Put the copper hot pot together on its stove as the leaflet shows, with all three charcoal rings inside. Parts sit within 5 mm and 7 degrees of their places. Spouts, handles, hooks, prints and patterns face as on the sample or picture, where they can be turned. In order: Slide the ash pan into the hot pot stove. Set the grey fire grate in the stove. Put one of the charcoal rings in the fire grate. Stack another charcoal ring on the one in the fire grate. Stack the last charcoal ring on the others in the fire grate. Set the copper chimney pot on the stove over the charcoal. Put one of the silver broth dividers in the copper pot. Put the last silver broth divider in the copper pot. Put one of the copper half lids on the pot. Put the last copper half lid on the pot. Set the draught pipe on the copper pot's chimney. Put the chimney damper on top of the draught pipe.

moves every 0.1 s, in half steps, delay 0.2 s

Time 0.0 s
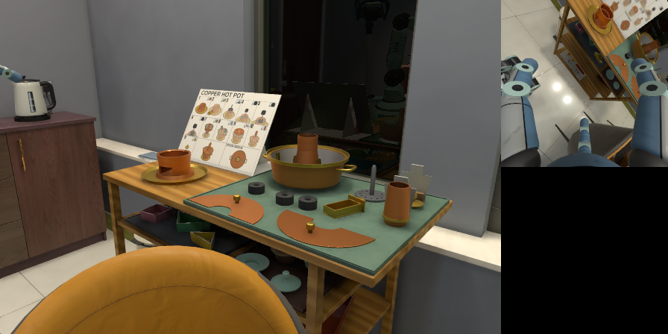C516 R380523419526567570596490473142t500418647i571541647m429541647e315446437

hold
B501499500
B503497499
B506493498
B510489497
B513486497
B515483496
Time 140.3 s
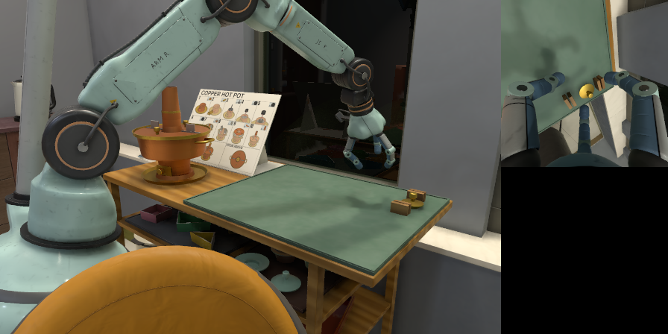C516 R586569495534591524594466494068t500458646i537521646m463521646e493482447

R568538471501508504500
R544534480502506501500
R521518492
R507506498
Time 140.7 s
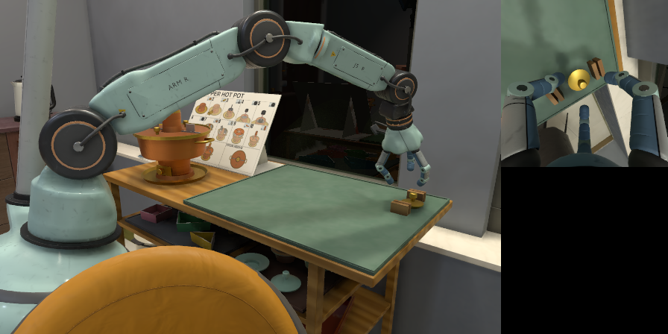C516 R602578487530593522595472489068t500458646i537521646m463521646e505500445

hold
hold
hold
hold
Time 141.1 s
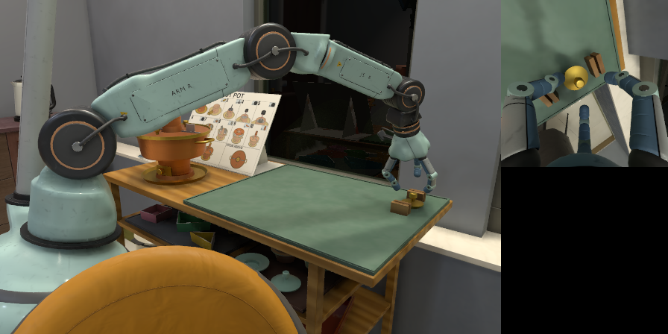C516 R603579487530593523595472488068t500458646i537521646m463521646e505501445

hold
R502498501
hold
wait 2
R500516500t500511500i490495500m510495500
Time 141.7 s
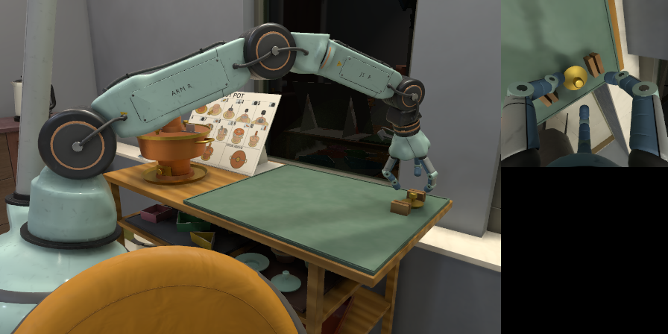C516 R604579487530593523595472488068t500458646i537521646m463521646e505501445

R500534500
R502538501t500511500i489494500m510495500
R502532501t500507500i491495500m509495500
R500518500t500503500i496498499m503498500
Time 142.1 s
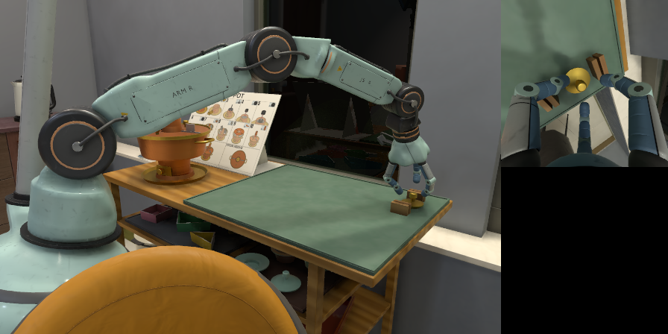C516 R604585487530593523595472488048t500469646i528516647m472516646e506503446

Rt500503500i497498500m502498500
R500500500t500501500i498499500m501499500
Rt500505499i493496498m506496498
Rt500501500i499499500m501499500
Rt500504499i495497498m505497499
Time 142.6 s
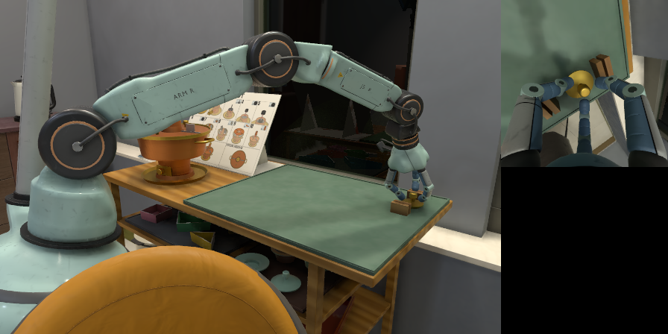C516 R604587487530593523595472488037t500473646i523513646m477513646e506504446

Rt500503501i498499501m502499501
hold
Rt500503501i498499501m502499501
Rt500505500i497498501m503498501
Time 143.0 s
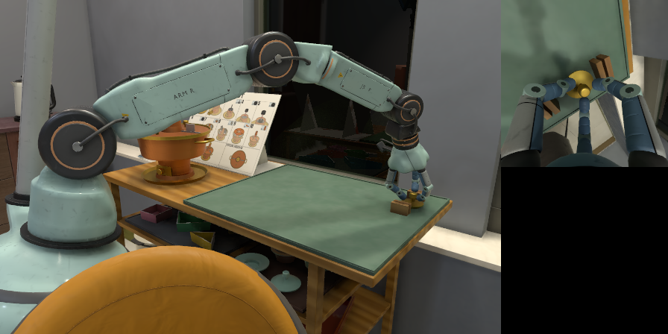C516 R604587487530593523595472488028t500477646i518510646m481511646e506504446

Rt500505500i496498500m504498500
Rt500505500i496498500m504498500
Rt500505500i495497500m505498500
Rt500505500m504498500
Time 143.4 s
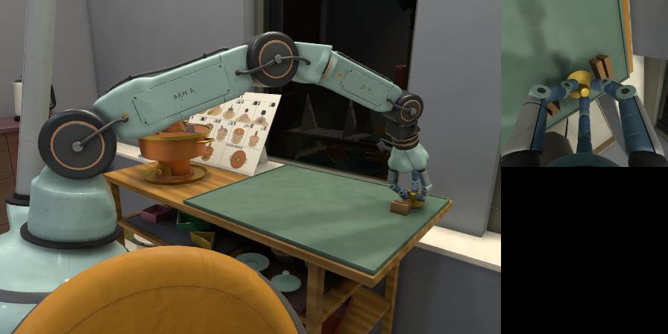C516 R604587487530593523595472488020t500482647i515509647m484509647e506504446

Rt500502499i498499499m502499499
Rt500504497i494497496m506496496
Rt500507496i490494494m510493494
R498492501t500509496i489494494m511493494
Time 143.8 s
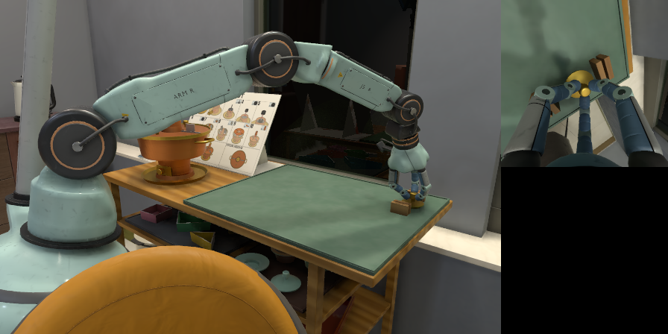C516 R604587487530593523595472488017t500485647i514508647m485509647e506504446

R493472502499496502500
R481456509498492501500
R454452521498488501500
R427452532498484501500
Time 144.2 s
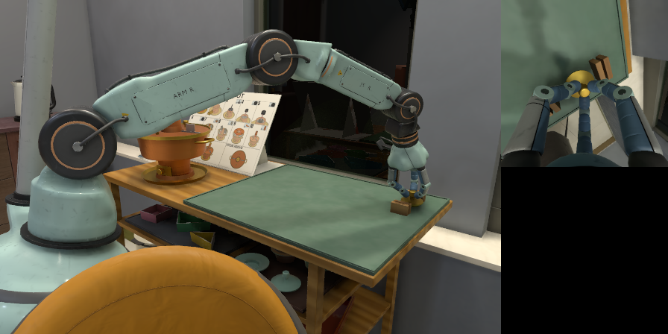C516 R603583487529593523596472490014t500485646i512507646m486508646e505501446

R413452538495480503500
R412456540495480503500
R410456541497478503500
R410458539496478505500
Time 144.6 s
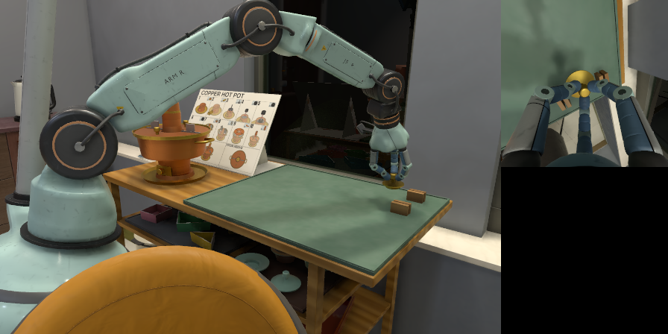C516 R587573494526594524596473503014t500485646i512507646m486508646e494484448

R410456539496480505500
R410456541497480503500
R410456541497478503500
R410456539497478503500
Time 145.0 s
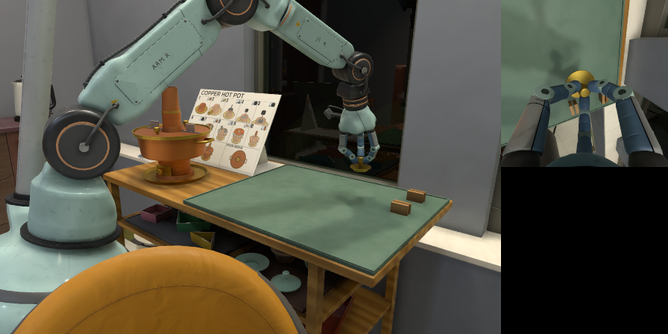C516 R567564503520595525595475518014t500485646i512507646m486508646e482472449

R412458540499480504500
R412458542499480504500
R412458540499478502500
R410456539499478502500
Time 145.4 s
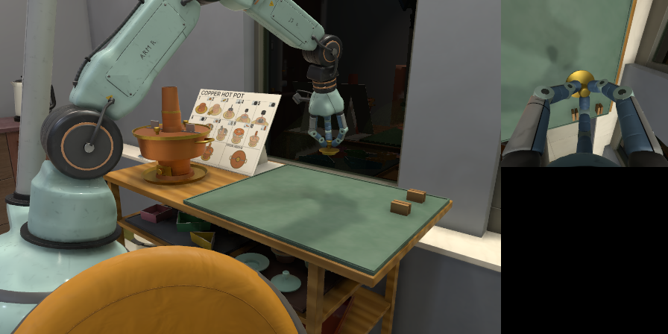C516 R547555512515595526591476534014t500485646i512507646m486508646e471463448

R412456540499480504500
R410456541499478504500
R412458542499478502500
R410456541501478502500
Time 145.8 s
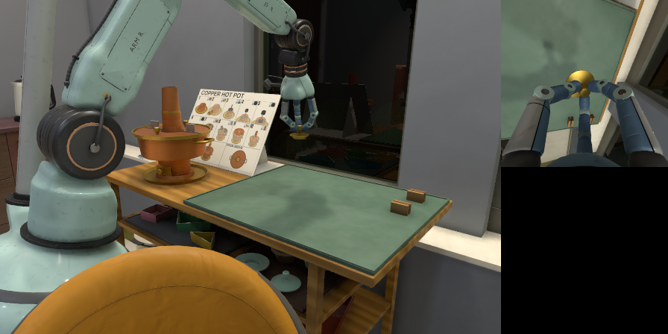C516 R527545520510596527585478548014t500485646i512507646m486508646e461457447

R410456539501480502500
R410456539501480502500
R412456542501478502500
R412458542501478502500i490496495m511492494
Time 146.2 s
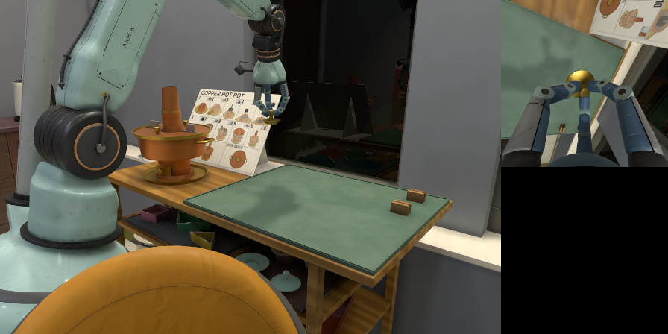C516 R507536529504596529576478561014t500485646i512507646m486508646e453453444

R412458542501480502500
R410458539501480502500
R410458539504478501500
R410456541504478501500
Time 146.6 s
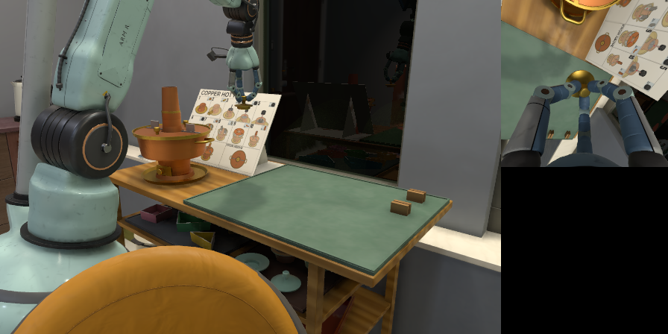C516 R487527538499596530566478572014t500485646i512507646m485508646e448451444

R412458540503480503500
R412458540503480503500
R410458541504478501500
R410458539504480501500
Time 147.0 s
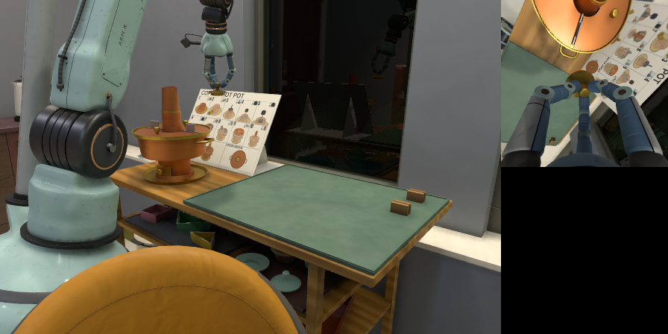C516 R467517547493595531554477581014t500485647i512507646m485508646e445451446

R412460540504480501500
R412466542506478502500
R412480540506480502500
R423500533504482501500
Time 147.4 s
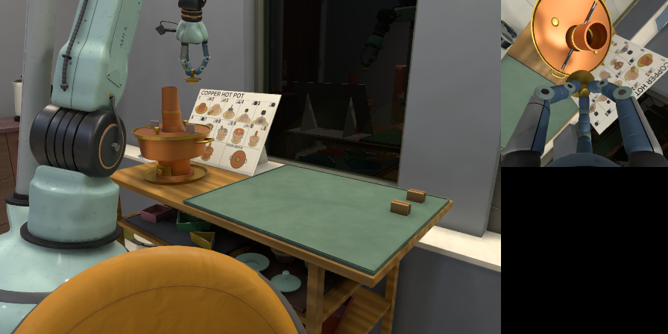C516 R447508555488594532540475588014t500485647i512507646m485508646e442452451

R447524521504486501500
R471534514504490501500
R490518505
R498504499
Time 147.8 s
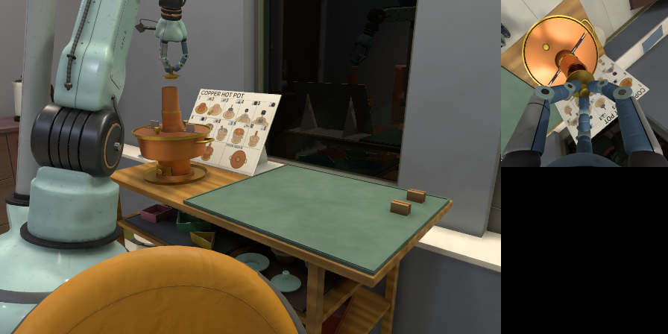C516 R433510562484593533529472592014t500485647i512507646m485508646e439454455

Ri492495496m512494494
hold
R500500500498500499500
R500500500497500497500
